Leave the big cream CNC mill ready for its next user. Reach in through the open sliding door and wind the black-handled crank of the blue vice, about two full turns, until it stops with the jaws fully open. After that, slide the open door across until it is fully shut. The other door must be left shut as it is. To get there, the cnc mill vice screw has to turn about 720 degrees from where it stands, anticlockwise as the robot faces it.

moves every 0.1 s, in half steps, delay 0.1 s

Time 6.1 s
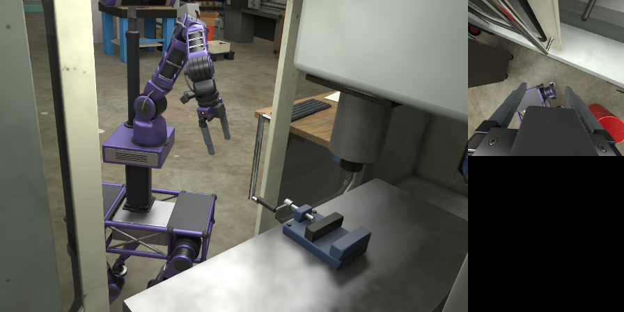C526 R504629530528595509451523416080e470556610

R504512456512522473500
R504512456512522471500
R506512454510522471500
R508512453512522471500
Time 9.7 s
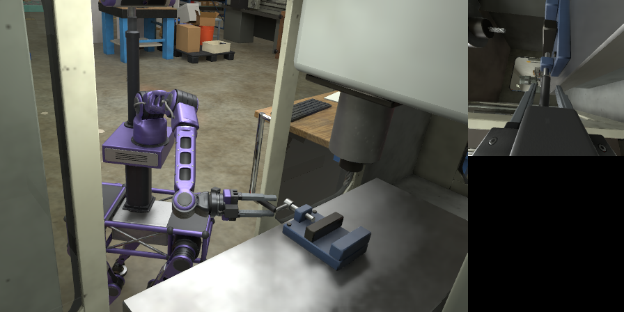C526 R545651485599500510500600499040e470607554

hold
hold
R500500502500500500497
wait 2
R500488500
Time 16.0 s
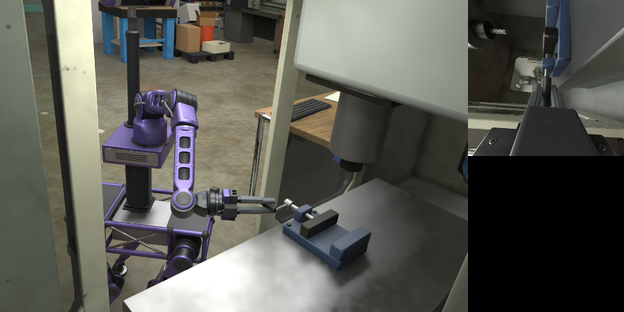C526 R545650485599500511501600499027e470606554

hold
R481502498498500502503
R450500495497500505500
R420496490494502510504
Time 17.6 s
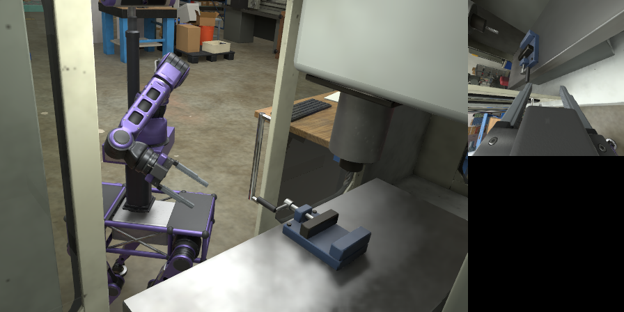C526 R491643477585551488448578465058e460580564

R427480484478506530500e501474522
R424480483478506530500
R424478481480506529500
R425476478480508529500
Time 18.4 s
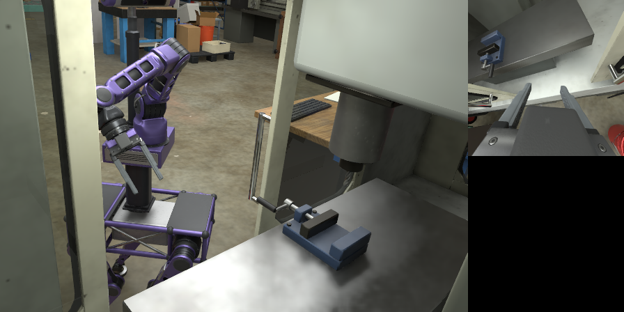C526 R458633468555574461419536454061e460571572

R421470469480508527500e499496504
R423472468480508527500
R429472467482506527500
R447478475486504520500
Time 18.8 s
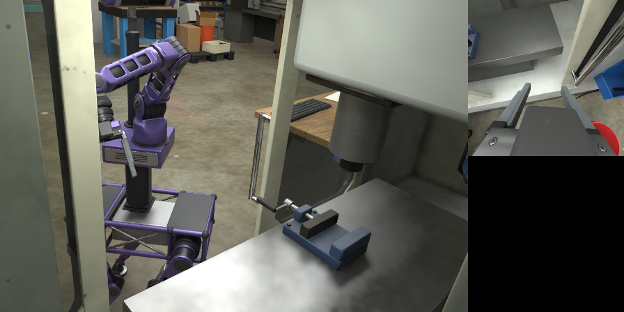C526 R441627462537576446412511455064e459571573

R475490487492502510500
R495498497497502503500
hold
hold
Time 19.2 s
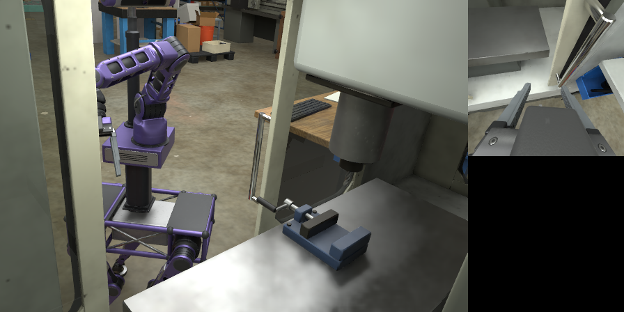C526 R434624458529575440410499456064e459570573

R477504472
R456510444500500500497
R450522427
R462528425498500500492e451564431
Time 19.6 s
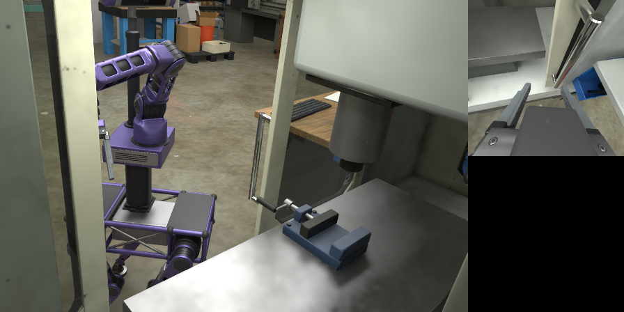C526 R429625453529575441410500456061e455574567

R481546426e463570437
R501558432500500498494
R512554446
R511544460498500500497
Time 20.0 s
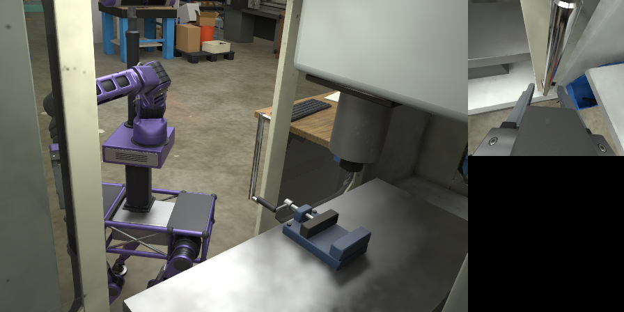C526 R425634437529576441410500456047e446589554

R514530472
R512524479
R504514489
hold
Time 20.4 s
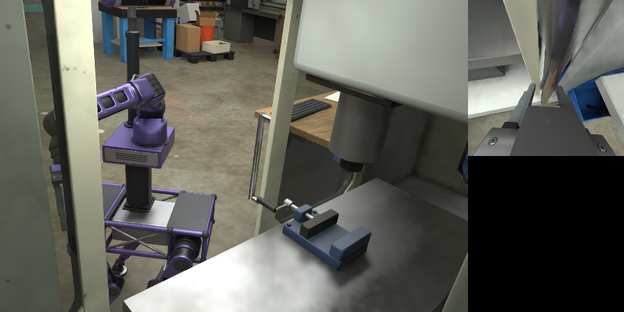C526 R428642431529575441410500456044e443596550

hold
R502500500500500500468
hold
hold
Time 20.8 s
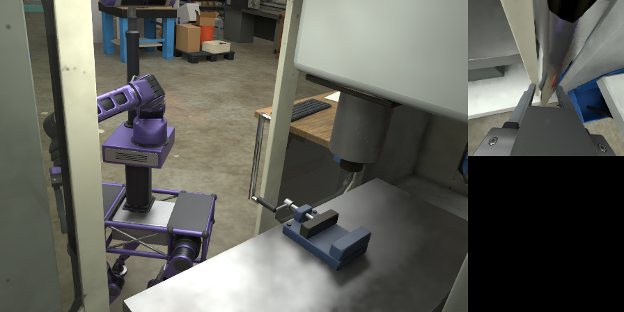C526 R428643430529575441410500456037e443596550

hold
hold
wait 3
R516500515
R536500531500498500500
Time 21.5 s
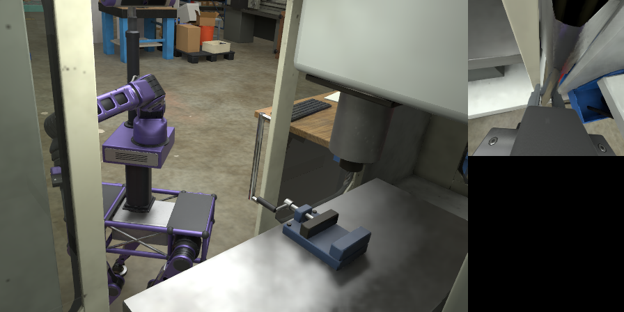C526 R428643430529575441410499456020e443596550

R562500556502496500500
R578502570502494500500
R585502577502492500500e577448560
R588502580502492500500e572452564
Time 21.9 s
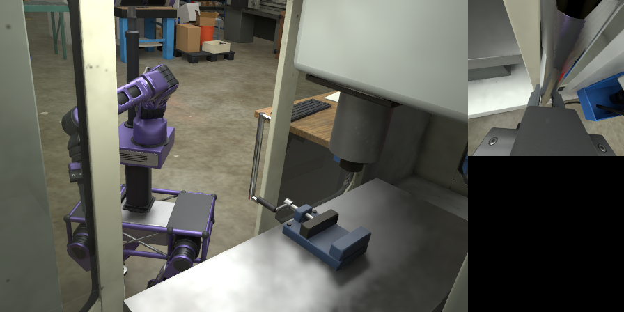C526 R438643439530575441411499454020e455588557

R588502580502492500500e563452568
R588504580502490500490e553454570
R588504580502490500500e547456571
R588504580502492500500e541460573
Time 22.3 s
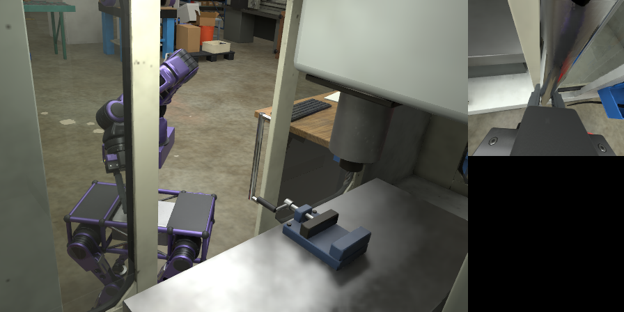C526 R456642454533575442413499450020e468578571

R589504582502492500500e535464574
R589506582502492500500e531466573
R586506581502490500500e525468572
R587506583504490499500
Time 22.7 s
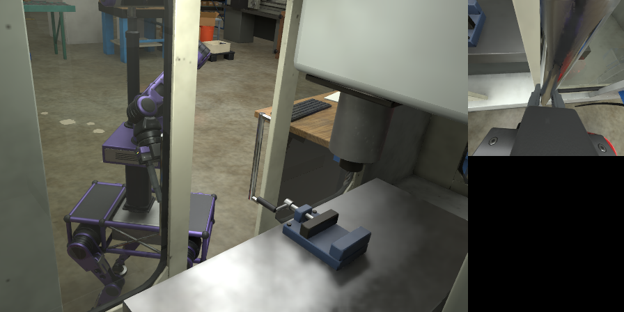C526 R474642469535574443416499446019e476570586

R587508583504492499500
R589508582502492500500
R589508584502492500500
R589508582504492499500e512484569
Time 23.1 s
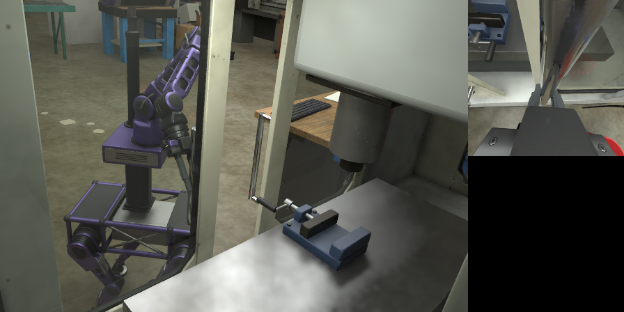C526 R491642484538574445419499442019e479564601

R587508585504492499500e511488565
R587510583502492500500
R581510578502492500500
R571510570504492501500
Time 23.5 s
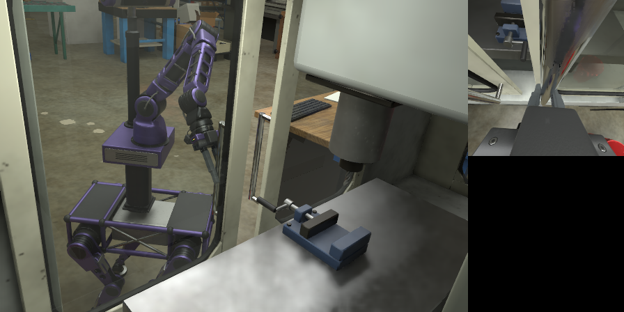C526 R507642498540574447421499438019e481561615

R557510559
R544510547502496500500
R533510536502496500500e505502521
R523510530e506502517
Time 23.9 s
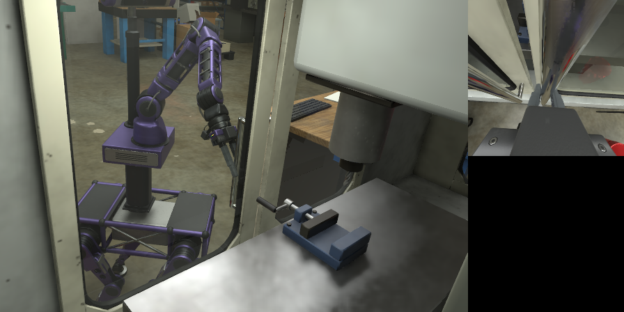C526 R520642510542575449424499436019e481559623

R515510521
hold
hold
R505510513502498500518
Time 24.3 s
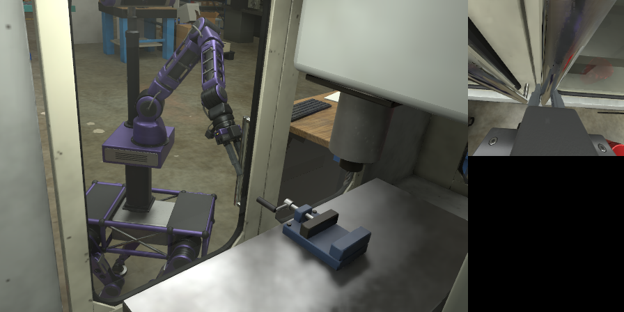C526 R524642513543575449424499435019e482560625

hold
hold
hold
R488492511502500502503
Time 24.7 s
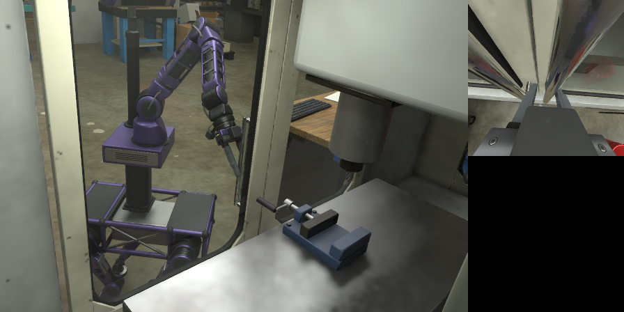C526 R524643514543575450425499434037e482560625

R464476531505500503500
R442468552507500505512e451470544
R434474569512500509500e454476558
R435482576516500515513e467486563
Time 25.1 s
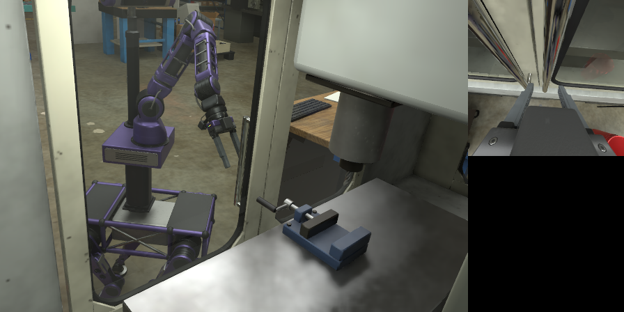C526 R516638522541578453425500434052e475556631

R435486576518500516500e485496561
R451492556515500513500e498504546
R478498528e503506520
Re503504505
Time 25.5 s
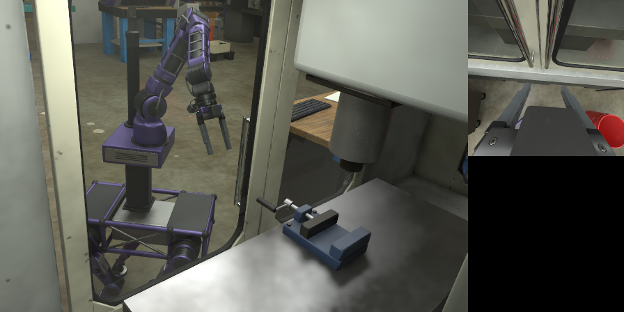C526 R504635536533586461425500434064e470554643

R498500500
hold
hold
hold
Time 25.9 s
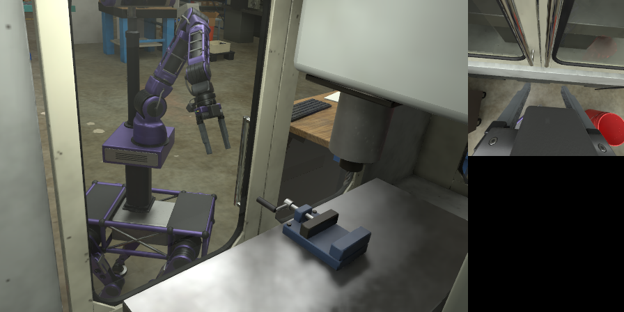C526 R504635536533586461425499434064e470554643

hold
hold
hold
hold
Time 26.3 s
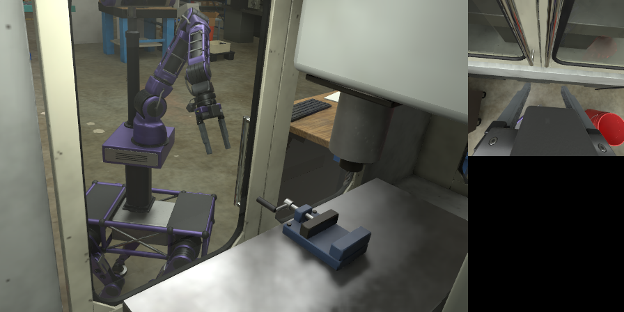C526 R504635536533586462425499434064e471554643

hold
hold
hold
hold
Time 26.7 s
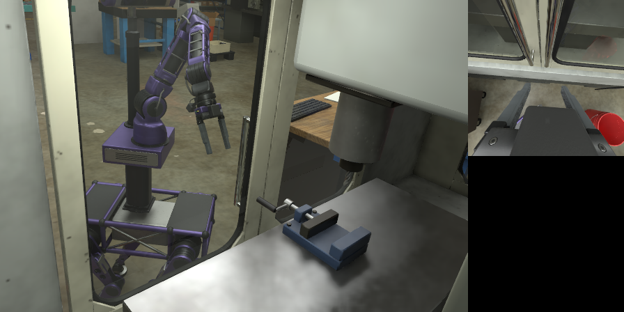C526 R504635536533586462425499434064e471554643

done
